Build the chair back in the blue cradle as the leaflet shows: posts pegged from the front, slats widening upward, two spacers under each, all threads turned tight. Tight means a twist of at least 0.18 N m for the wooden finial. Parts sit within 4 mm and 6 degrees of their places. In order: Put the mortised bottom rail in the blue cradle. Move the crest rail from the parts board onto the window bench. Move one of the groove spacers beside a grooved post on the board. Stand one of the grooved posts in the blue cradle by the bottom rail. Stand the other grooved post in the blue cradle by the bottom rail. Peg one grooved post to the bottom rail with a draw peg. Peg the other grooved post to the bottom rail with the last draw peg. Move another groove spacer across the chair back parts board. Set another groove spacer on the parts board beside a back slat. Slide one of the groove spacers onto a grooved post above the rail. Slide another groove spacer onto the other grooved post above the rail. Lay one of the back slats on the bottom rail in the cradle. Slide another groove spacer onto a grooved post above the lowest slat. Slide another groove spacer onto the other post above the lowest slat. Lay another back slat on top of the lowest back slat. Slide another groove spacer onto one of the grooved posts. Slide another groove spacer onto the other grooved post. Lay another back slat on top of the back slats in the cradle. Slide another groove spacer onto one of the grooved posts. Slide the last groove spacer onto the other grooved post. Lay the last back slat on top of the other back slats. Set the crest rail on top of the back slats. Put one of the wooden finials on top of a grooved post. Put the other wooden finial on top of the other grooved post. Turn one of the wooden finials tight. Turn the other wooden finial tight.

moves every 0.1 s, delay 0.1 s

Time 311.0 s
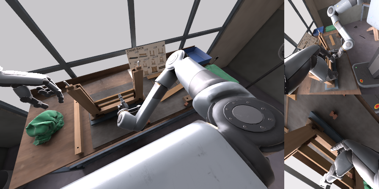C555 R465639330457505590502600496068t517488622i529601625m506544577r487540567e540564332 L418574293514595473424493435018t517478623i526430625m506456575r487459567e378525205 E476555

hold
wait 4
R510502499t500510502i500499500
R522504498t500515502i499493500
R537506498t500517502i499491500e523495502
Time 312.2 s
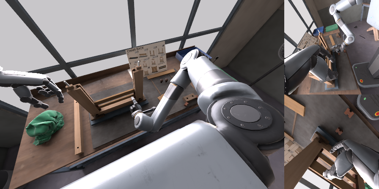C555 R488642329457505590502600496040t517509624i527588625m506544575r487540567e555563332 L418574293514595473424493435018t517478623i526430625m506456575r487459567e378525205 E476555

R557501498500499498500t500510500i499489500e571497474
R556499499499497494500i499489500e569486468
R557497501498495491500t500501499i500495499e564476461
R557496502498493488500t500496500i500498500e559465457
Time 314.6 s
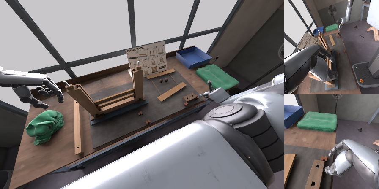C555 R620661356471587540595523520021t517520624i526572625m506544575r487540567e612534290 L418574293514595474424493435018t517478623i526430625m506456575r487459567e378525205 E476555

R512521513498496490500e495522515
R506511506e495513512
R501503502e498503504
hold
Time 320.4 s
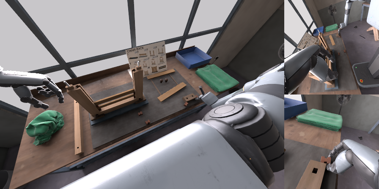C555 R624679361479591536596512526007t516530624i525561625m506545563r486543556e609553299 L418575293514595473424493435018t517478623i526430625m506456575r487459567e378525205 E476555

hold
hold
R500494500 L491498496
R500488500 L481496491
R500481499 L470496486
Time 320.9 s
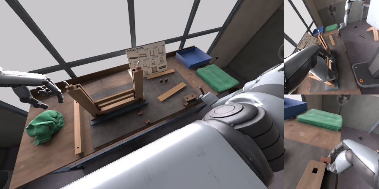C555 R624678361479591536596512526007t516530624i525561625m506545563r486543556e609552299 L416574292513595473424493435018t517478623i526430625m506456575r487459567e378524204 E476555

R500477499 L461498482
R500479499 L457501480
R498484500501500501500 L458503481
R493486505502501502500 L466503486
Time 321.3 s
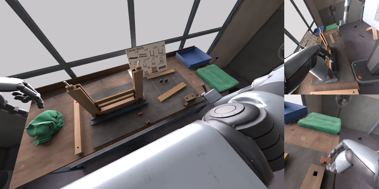C555 R625669361479591536596512527007t516530624i525561625m506545563r486543556e611545297 L401573285514596474424493435018t517478623i526430625m506456575r487459567e380524197 E476555

R487484510503503504500 L476502490
R478477515506506507500 L488501495
R470470518508508509500
R466466519509509510500
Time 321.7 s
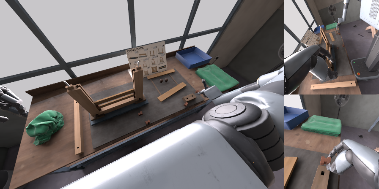C555 R619661365475587542596516523007t516530624i525561625m506545563r486543556e611540295 L390574280514595474424493435018t517478623i526430625m506456575r487459567e381524194 E476555

R464465521509510511500 L500500500
R463465520509511512500
R463465520509510512500
R463465519510511513500
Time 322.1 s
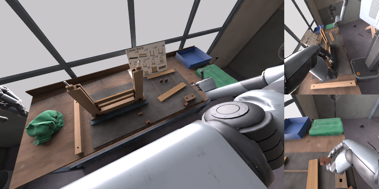C555 R603646374470576557595529511007t516530624i525561625m506545563r486543556e611534292 L390574280514595473424493435018t517478623i526430625m506456575r487459567e381524194 E476555

R462465518510511514500
R461465516509511514500
R460465515509512515500
R460465515509513516500
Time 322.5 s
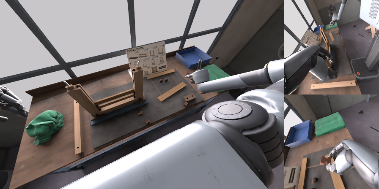C555 R587630382467561572589547501007t516530624i525561625m506545563r486543556e611530291 L390574281513595473424493435018t517478623i526430625m506456575r487459567e381524194 E476555

R459465514509513517500
R458465512509513518500
R457466511509514519500
R456466509509515519500
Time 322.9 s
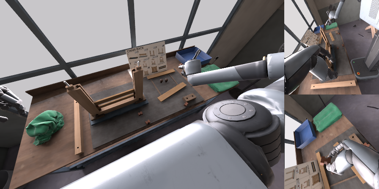C555 R569614388470543585573567492007t516530624i525561625m506545563r486543556e610529292 L390574281513595473424493435018t517478623i526430625m506456575r487459567e381524194 E476555

R455466508508515520500
R455467506508516522500
R454468504508516524500
R452468501508517525500e487504521
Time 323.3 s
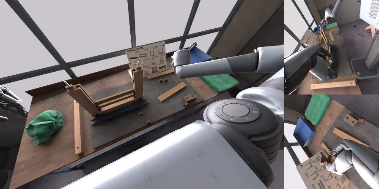C555 R551599392480524595547587487007t516530624i525561625m506545563r486543556e607532298 L390574281513595473424493435018t517478623i526430625m506456575r487459567e381524194 E476555

R452468499507517526500
R452470497506518526500
R453473495505518527500
R453474492504518528500
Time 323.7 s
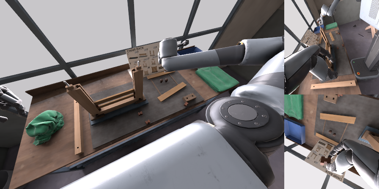C555 R531585392500511599508599489007t516530624i525561625m506545563r486543556e601534308 L390574281513595473424493435018t517478623i526430625m506456575r487459567e381524194 E476555

R455476490504518528500
R456478488503518528500
R456480487502517528500
R457482485501517528500
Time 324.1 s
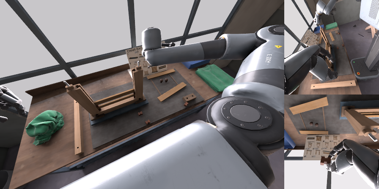C555 R513575387523510597465594498007t516530624i525561625m506545563r486543556e591537318 L390574280513595473424493435018t517478623i526430625m506456575r487459567e381524194 E476555

R459484483501517529500
R460486481500517529500e471505516
R460488480499517529500t506520493i498479491
R461490479498517529500
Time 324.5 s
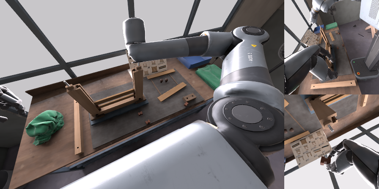C555 R496568380540524588431571512007t516530624i525561625m506545563r486543556e579540326 L390574280513595473424493435018t517478623i526430625m506456575r487459567e381524194 E476555

R462492478497517529500
R463494477496517528500
R464496476496516528500
R464498475496516529500
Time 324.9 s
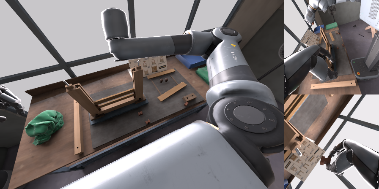C555 R479564370547547575413538530007t517530623i525561625m506545563r486543556e565544332 L390573281513595473424493435018t517478623i526430625m506456575r487459567e381524194 E476555

R465500475495517529500
R465502474494516528500
R465505474493516528500
R466507473492516528500
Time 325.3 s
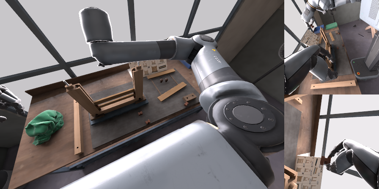C555 R464565359538571559414504550007t517530623i525561625m506545563r486543556e552551334 L390573281513595473424493435018t517478623i526430625m506456575r487459567e381524194 E476555

R466509473492516528500e472518497
R466511473491516527500
R466513472490516527500
R466516472490516527500
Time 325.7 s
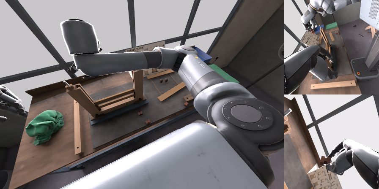C555 R448570347517589541432480571007t517530623i525561625m506545563r486543556e539560333 L390574281513595473424493435018t517478623i526430625m506456575r487459567e381524194 E476555

R465518473489516527500
R466519473489516526500
R468520475489515524500
R474517480491512519500e482520485
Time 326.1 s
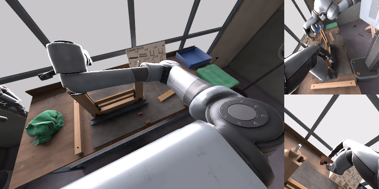C555 R433577334488596525462473588007t517530623i525561625m506545563r486543556e527573327 L390574280513595473424493435018t517478623i526430625m506456575r487459567e381524194 E476555

R481513486493508514500e488513489
R490507493496504508500
R498502498
hold
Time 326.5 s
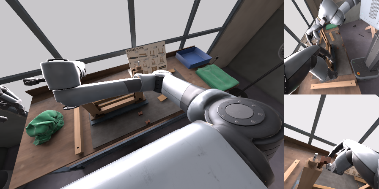C555 R423583328470594517480477595007t517530623i525561625m506545563r486543556e522580322 L390574281513595473424493435018t517478623i526430625m506456575r487459567e382524194 E476555

hold
hold
hold
R500505499501501500500
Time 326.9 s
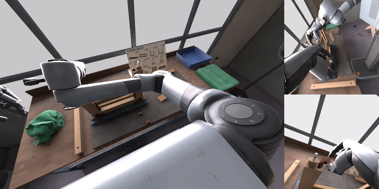C555 R423582328470594517480477595007t517530623i525561625m506545563r486543556e522580322 L390574281513595473424493435018t517478623i526430625m506456575r487459567e381524194 E476555

R500510499502500500500
R500510499
R500507500
R498504499
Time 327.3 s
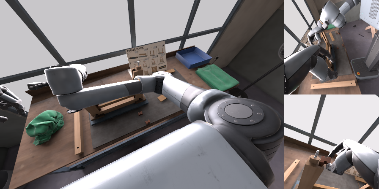C555 R423586328470594518480475595007t517530623i525561625m506545563r486543556e523581322 L390574281514595473424493435018t517478623i526430625m506456575r487459567e381524194 E476555

R496502497t504520494
R498501496497500502500
R501501497493501503500
R502502499491500502500
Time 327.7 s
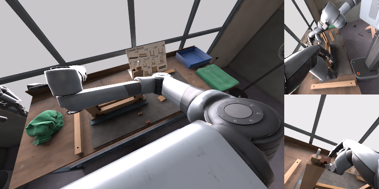C555 R422587327468594515481478596007t516530623i525561625m506545563r486543556e522582321 L390574281514595473424493435018t517478623i526430625m506456575r487459567e382524194 E476555

R502502501490500502500
R501502503490500503500
R501503504490500503500
R501504505488500502500
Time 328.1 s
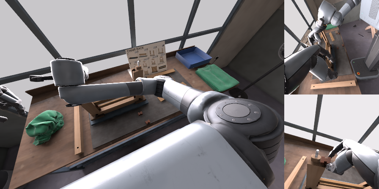C555 R423588327465594502481491598007t516530623i525561625m506545563r486543556e523585319 L390574280513595473424493435018t517478623i526430625m506456575r487459567e381524194 E476555

R501504505486500501500e503504498
R501504504489500501500e502502499
R501504504495500500500
R500506502
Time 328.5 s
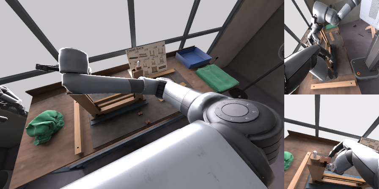C555 R423590328463592486481507598007t516530623i525561625m506545563r486543556e525587319 L390574280513595473424493435018t517478623i526430625m506456575r487459567e381524194 E476555

R500506501499500501500
R501507500499501502500
R502507500499500503500
R501505500499500503500
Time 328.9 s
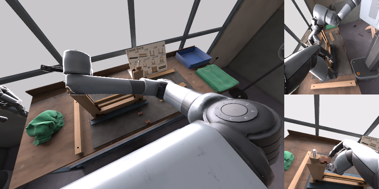C555 R423592329462591485482508598007t516530623i525561625m506545563r486543556e526589318 L390574281514595473424493435018t517478623i526430625m506456575r487459567e381524194 E476555

hold
hold
hold
R500506500
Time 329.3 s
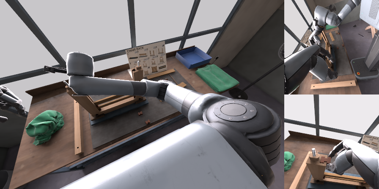C555 R423593329460590484481509598007t516530623i525561625m506545563r486543556e528590317 L390574281513595473424493435018t517478623i526430625m506456575r487459567e381524194 E476555

R500514500
R501524500
R501531501
R500534501500501501500
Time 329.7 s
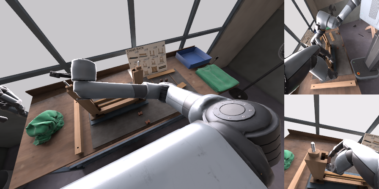C555 R423601329460590484481509598007t516530623i525561625m506545563r486543556e529592316 L390574281513595473424493435018t517478623i526430625m506456575r487459567e381524194 E476555

R500536500e512511494
R500537500499501501500e511510494
R501536500e510510493
R501533500500500501500
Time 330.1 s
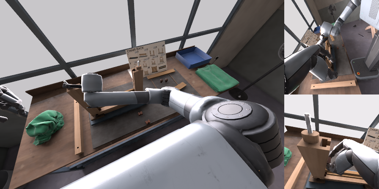C555 R423616329459590484483510598007t516529624i525561625m506545563r486543556e534597314 L390574281513595473424493435018t517478623i526430625m506456575r487459567e381524194 E476555

R500530500500500501500
R500523500500501501500
R500518500
R500511501
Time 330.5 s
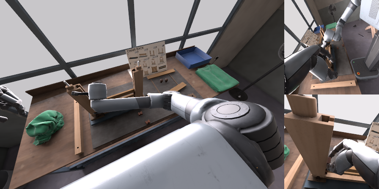C555 R423628329458589484483509598007t516529624i525561625m506545563r486543556e536601310 L390574281513595473424493435018t517478623i526430625m506456575r487459567e381524194 E476555

R500506500
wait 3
Rt503510497i499489496 Lt500501500i500499500
Rt501500500i500499500
Rt500499500i500501500
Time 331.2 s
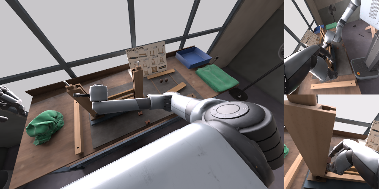C555 R423630329458589484483509598007t516529624i525561625m506545563r486543556e537602309 L390574281513595473424493435018t517478623i526430625m506456575r487459567e381524194 E476555

Rt500499500i500502500 Lt500501500
Rt500499500i500502500
Rt500498500i500502500
Rt501493500i501507500m500499504r500499504
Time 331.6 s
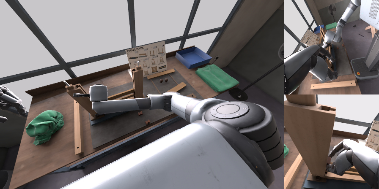C555 R423630329458589484483509598011t516527624i525563625m506545563r486543556e537602309 L390574281513595473424493435020t517479623i526429625m506456575r487459567e381524194 E476555

Rt501493500m500498507r500497506
Rm500499508r500497507
Rt501497500m500500507r500499506
Rt501500500m500500505r500500504
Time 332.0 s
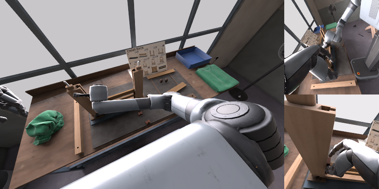C555 R423630329458589484483509598019t516520624i526570625m506543569r487540562e537602309 L390574281513595473424493435020t517479623i526429625m506456575r487459567e381524194 E476555

Rt500501500r500500503
Rt500502500m500500502
Rr500500501
Rt500502500
hold
R502498501
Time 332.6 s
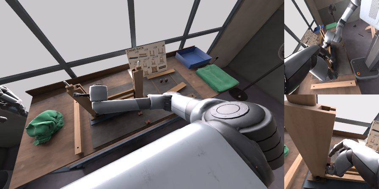C555 R423630329458589484483509598019t517521624i526570625m506544575r487540567e537602309 L390574281513595473424493435020t517479623i526429625m506456575r487459567e381524194 E476555

R506495503
R510490504
R513486505
R513486506e511495506
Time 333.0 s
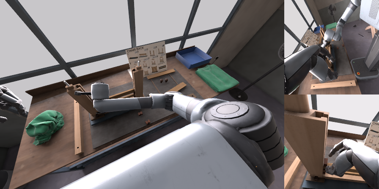C555 R426627330458589484483509598018t517522624i526570625m506544575r487540567e539602310 L390574281514595473424493435020t517479623i526429625m506456575r487459567e381524194 E476555

R511488505
R512492502499498499500 L505503502498499502500
R517499495498494496500 L513509506494498506500
R527503490496490493500 L525516512490496510500
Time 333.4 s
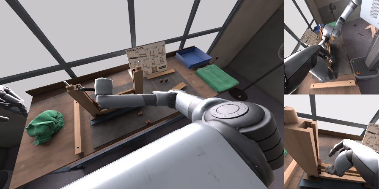C555 R432623331459590483481510598018t517522624i526570625m506544575r487540567e544601312 L392576281512595471425490435020t517479623i526429625m506456575r487459567e381524195 E476555

R538505486494486490500 L536523517486493514500
R547507485492483489500 L543528520486492516500
R551508485491481489500e541489504 L546531521489492516500e491509541
R552508486491481491500e544487501 L546532520493492514500e494509543
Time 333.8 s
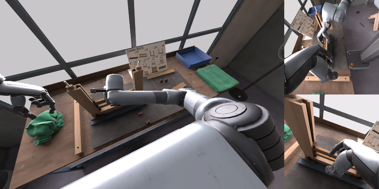C555 R449626324477592468463522590018t517522624i526570625m506544575r487540567e555599313 L406586288497589454436462433020t517479623i526429625m506456575r487459567e377527206 E476555

R553508487490481493500e546486497 L545531519497491512500e497510542
R554509490489482495500 L544531518500490510500
R554509493490483498500 L543532518503489508500
R555509497490484501500 L542533518506488505500
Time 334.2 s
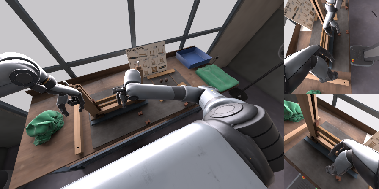C555 R472629319496588452443537573018t517522624i526570625m506544575r487540567e575593312 L425599296489585448454449427020t517479623i526429625m506456575r487459567e376531224 E476555

R556510502491485503500 L541533517508487502500
R556510506492487505500 L540534517509485500500
R556510510494490507500 L540535516511483498500
R555510515497493509500 L538536516511482497500
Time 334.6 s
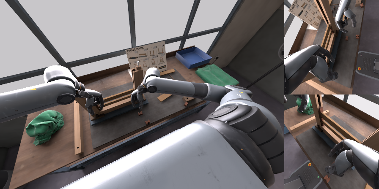C555 R496633319502582443427541555018t517522624i526570625m506544575r487540567e596583303 L443613304496590456472457414020t517479623i526429625m506456575r487459567e377539237 E476555

R554510520499495510500 L537537515511480495500e507533519
R552510524502497510500 L537539515511479494500
R549510529505499510500 L536540515511478493500
R545510532508501509500 L535541514511476492500
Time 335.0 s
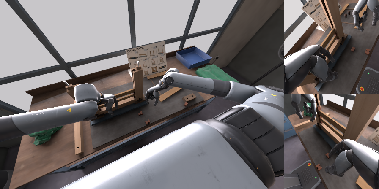C555 R518638329494582443419529550018t517522624i526570625m506544575r487540567e609572292 L460629312514595471496472404020t517479623i526429625m506456575r487459567e380554247 E476555

R542509534510502508500 L534542513511475492500
R535508530510503506500 L533543512510475493500
R525506524508503503500 L532544512509474493500e533558503
R515504516506502501500 L531545512508474493500e538554501
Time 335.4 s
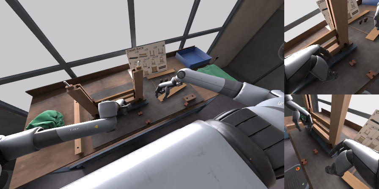C555 R534641343482588455418512556018t517522624i526570625m506544575r487540567e614569285 L475647318531595493529484406020t517479623i526429625m506456575r487459567e389578250 E476555

L530545512508475494500e542551498
R501501501 L526540509507479495500e541542496
L519531506505484496500e533530496
L511520503503489498500
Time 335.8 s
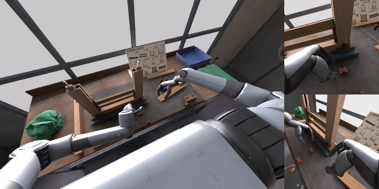C555 R537642346481589459419510558018t517522624i526570625m506544575r487540567e614570284 L488663324538591514557489418020t517479623i526429625m506456575r487459567e406599251 E476555

L504510501
hold
hold
L499500500
hold
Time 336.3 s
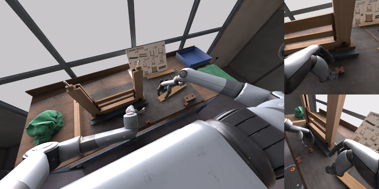C555 R537642346482589459419510558018t517522624i526570625m506544575r487540567e614570284 L490667325538591518562490422020t517479623i526429625m506456575r487459567e412603250 E476555

L500500500
L500504500
L501509500500499500500
L501514500
L502517500500499500500
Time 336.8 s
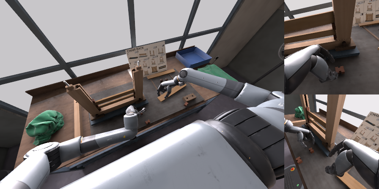C555 R537642346482589459419510557018t517522624i526570625m506544575r487540567e614570284 L490669325538591518563490423020t517479623i526429625m506456575r487459567e413604250 E476555

L502517500
L502514500e506502501
L501510500e504500502
L501507501
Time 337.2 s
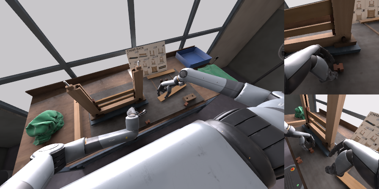C555 R537642346482589459419510557018t517522624i526570625m506544575r487540567e614570284 L491676325538591519563490423020t517479623i526429625m506456575r487459567e416606249 E476555

hold
L500501500
hold
hold
Lt500495500i499506500
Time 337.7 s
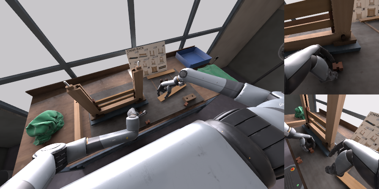C555 R537642346482589459419510558018t517522624i526570625m506544575r487540567e614570284 L491678325538591519563490423020t517479623i526429625m506456575r487459567e417606249 E476555

hold
Li499506499
Lt500496500i499507499
Lt500496500
